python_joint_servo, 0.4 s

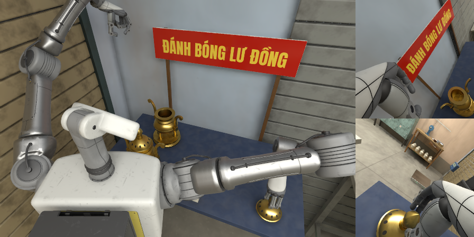R joints 45 118 -93 103 -64 80 5, 198 -600 99, 1 0 -100, -93 38 -1, 40, tips 14 23 134, 26 79 135, 7 79 135, -11 44 71. L joints 118 40 -53 55 103 -93 0, 689 58 646, 0 0 -100, -62 79 1, 15, tips 16 -28 122, 18 -73 123, 7 -47 80, -11 -43 71. Torso joints 701. Base. Camera -305 -232 944, 78 4 -62, 2 -100 -3
right.servo_j([0.788, 2.052, -1.626, 1.791, -1.109, 1.400, 0.080])
right.gripper.move(0.040)
right.move_thumb(0.014, 0.023, 0.134)
right.move_index(0.026, 0.079, 0.135)
right.move_middle(0.007, 0.079, 0.135)
right.move_ring(-0.011, 0.044, 0.071)
left.servo_j([2.053, 0.691, -0.929, 0.957, 1.806, -1.630, 0.005])
left.gripper.move(0.015)
left.move_thumb(0.016, -0.028, 0.122)
left.move_index(0.018, -0.073, 0.123)
left.move_middle(0.007, -0.047, 0.080)
left.move_ring(-0.011, -0.043, 0.071)
torso.move(0.701)
base.move(0.000, 0.000, 0.000)

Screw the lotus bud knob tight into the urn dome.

right.servo_j([0.838, 2.070, -1.546, 2.058, -1.640, 1.435, -0.261])
right.move_ring(-0.011, 0.044, 0.070)
left.servo_j([2.055, 0.689, -0.928, 0.953, 1.806, -1.632, 0.004])
left.move_thumb(0.016, -0.029, 0.122)
left.move_index(0.017, -0.072, 0.123)
torso.move(0.700)
